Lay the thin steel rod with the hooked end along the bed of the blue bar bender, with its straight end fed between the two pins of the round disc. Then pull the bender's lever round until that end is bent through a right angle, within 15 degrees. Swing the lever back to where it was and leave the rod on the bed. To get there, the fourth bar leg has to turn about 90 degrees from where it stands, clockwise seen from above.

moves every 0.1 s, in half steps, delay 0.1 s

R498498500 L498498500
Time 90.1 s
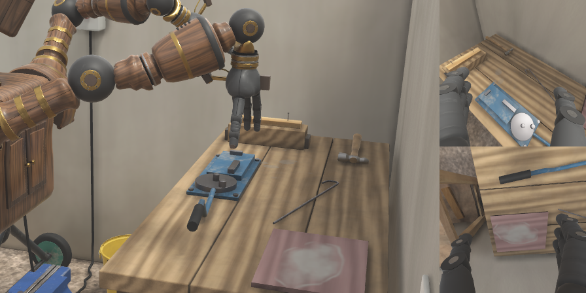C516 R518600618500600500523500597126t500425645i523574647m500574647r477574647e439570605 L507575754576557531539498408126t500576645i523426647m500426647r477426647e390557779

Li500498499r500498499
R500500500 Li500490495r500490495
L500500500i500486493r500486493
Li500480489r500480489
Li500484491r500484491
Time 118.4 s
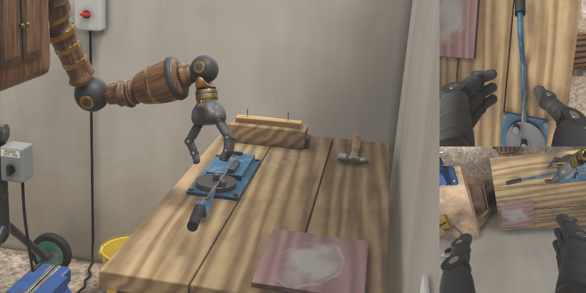C516 R518518618500600500523500597126t500425645i523574647m500574647r477574647e438488605 L502635681513591460405522520055t500541645i523468647m500468647r477468647e416607727

L482496396474504497500t500494499i500505499m500505499r500505499
L482502396472502496500t500497500i500501500m500501500r500501500
L482508398468502497500t500495500
L482516400466504497500t500498500i500501500m500500499r500500501
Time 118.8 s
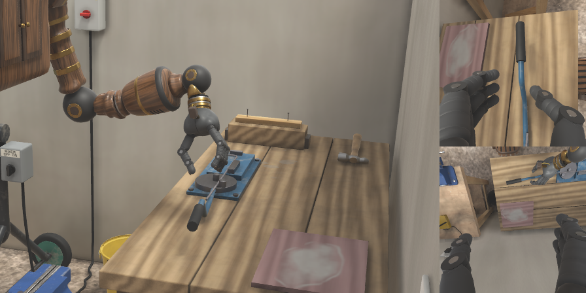C516 R518518618500600500523500597126t500425645i523574647m500574647r477574647e438488605 L499635657514581443406529517047t500536645i523471646m500471647r477471646e412612712

L484526407464504495500t500490498i500505499m500505499r500505499
L486534418462504494500t500498500i500499500m500499500r500499500
L490540431466504495500
L492550439480502498500
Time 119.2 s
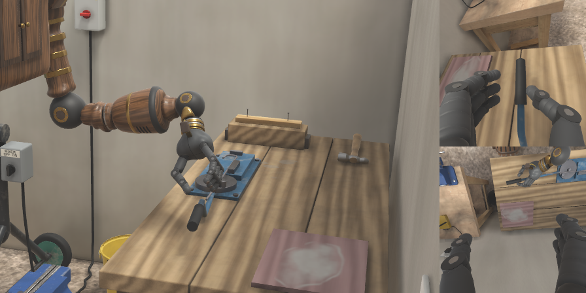C516 R518518618500600500523500597126t500425645i523574647m500574647r477574647e438488605 L495641637514562423407535512040t500530644i523472646m500472646r477472646e405614702

L495558444492500498500i500499500
L499556455
L500552469500500500500
L502542480
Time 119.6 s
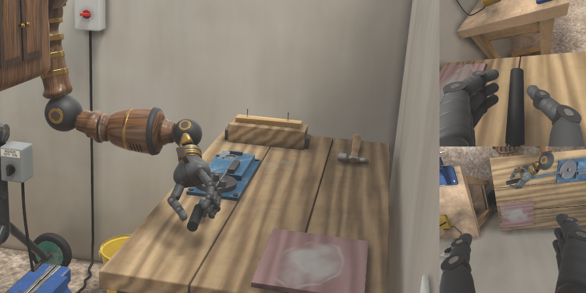C516 R518518618500600500523500597126t500425645i523574647m500574647r477574647e438488605 L495653625514557419408537510044t500532645i523470647m500470647r477470647e404613694

L502530488
L501514496
L498504500
hold
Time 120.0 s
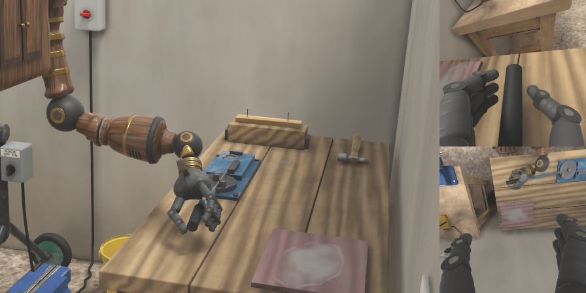C516 R518518619500600500523500597126t500425645i523574647m500574647r477574647e438488605 L495658623514557419408537510044t500532645i523470646m500470647r477470647e405613692

Lt500496500i500504500m500504500r500504500
Lt500495500i500505500m500505500r500505500
Lm500505500r500505500
Lt500495500i500505500m500505500r500505500
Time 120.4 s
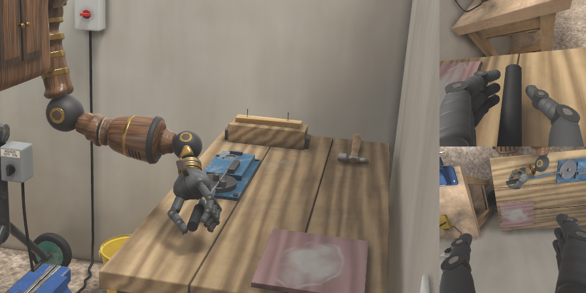C516 R518518618500600500523500597126t500425645i523574647m500574647r477574647e438488605 L495658623514557419408537510038t500529645i523473646m500473647r477473647e405613692

Lt500495500i500505500m500505500r500505500
Li500505500m500505500r500505500
Lt500496500i500505500m500505500r500505500
Lt500496500i500505500m500505500r500505500
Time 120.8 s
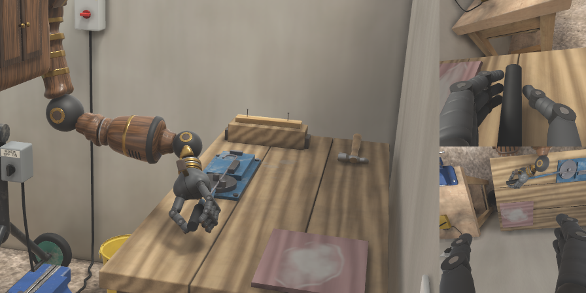C516 R518518618500600500523500597126t500425645i523574647m500574647r477574647e438488605 L495658623514557419408537510028t500524645i523479646m500479647r477478647e405613692

Lt500496500i500505500m500505500r500505500
Lt500496500i500499500m500505500r500505500
Lt500496500i500499500m500505500r500505500
Lt500496500m500505500r500505500
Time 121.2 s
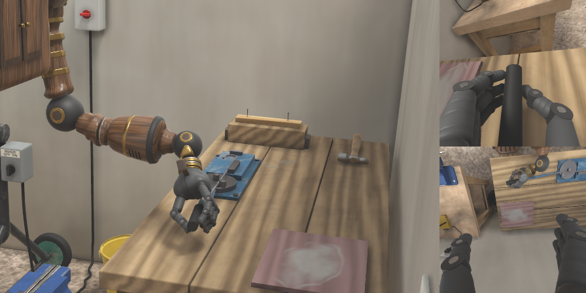C516 R518518618500600500523500597126t500425645i523574647m500574647r477574647e438488605 L495658623514557419408537510018t500520645i523480647m500484647r477484647e405613692

Lt500496500m500505500r500505500
Lt500496500m500501500r500505500
Lt500496501r500505500
Lt500498500m500499499r500505500
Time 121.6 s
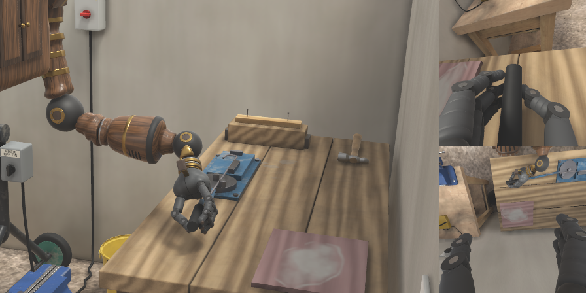C516 R518518618500600500523500597126t500425645i523574647m500574647r477574647e438488605 L495658623514557419408537510012t500516645i523479647m500487647r477489647e405613692

Lt500501500r500505500
Lt500496498i500503499m500503499r500502499
Lt500490496i500506498m500507498r500503498
Lt500484493i500509497m500510497r500505497
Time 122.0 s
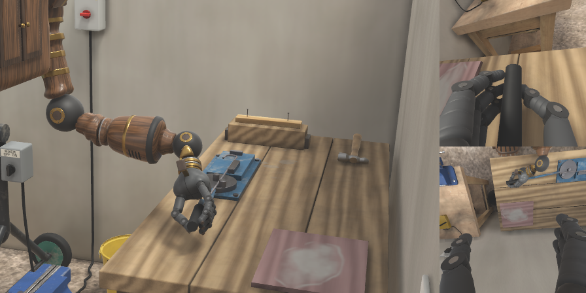C516 R518518618500600500523500597126t500425645i523574647m500574647r477574647e438488605 L495658623514557419408537510012t500515645i523479647m500486647r477494646e405613692

Lt500484493i500509497m500510497r500506497
Li500510497
Lt500485493i500512496m500508497r500504498
Lt500483492i500513496m500508497
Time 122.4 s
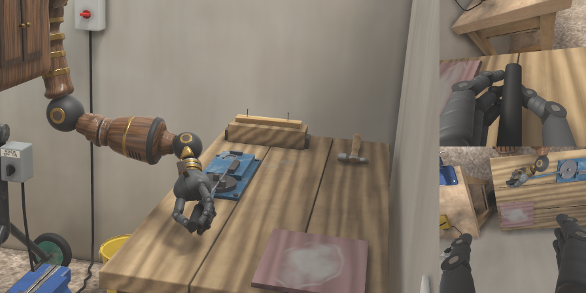C516 R519518618500600500523500597126t500425645i523574647m500574647r477574647e438488605 L495659623514557419407536510002t500511644i523480646m500491646r477500643e405613692

Lt500482490i500514495m500508496r500503498
L496492501t500482490i500515495m500509496r500503499
L479492504500506500500t500482491i500516495
L458492508500512500500m500508497
L436492511500518500500
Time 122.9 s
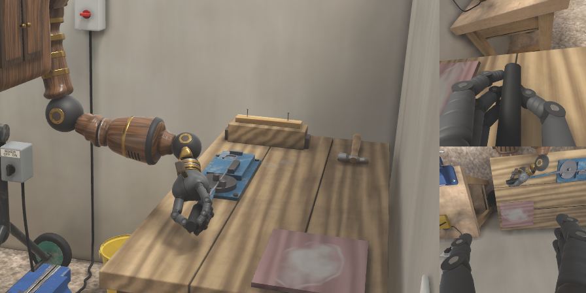C516 R519518618500600500523500597126t500425645i523574647m500574647r477574647e438488605 L493659623512557419408536512000t500509643i523479646m500491646r477503642e404613692

L419494516500522498500
L405494523500526498500t500484492i500518494m500509496
L396496532500528500500
L386496538502532502500t500484491i500521494m500516494r500501500
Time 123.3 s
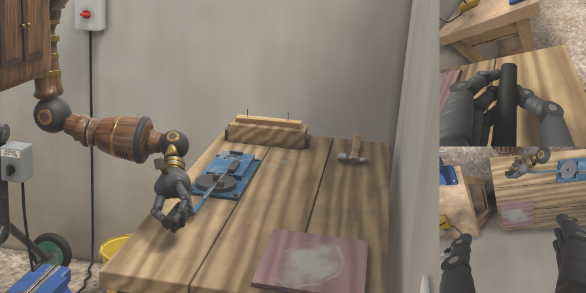C516 R519518618500600500523500597126t500425645i523574647m500574647r477574647e438488605 L478660627501557418411537525004t500505642i523471649m500483649r477503642e396615695

L374494546502534500500m500521492
L368494555502534500500t500489493r500503499
L369494561502534500500
L376496568502534498500
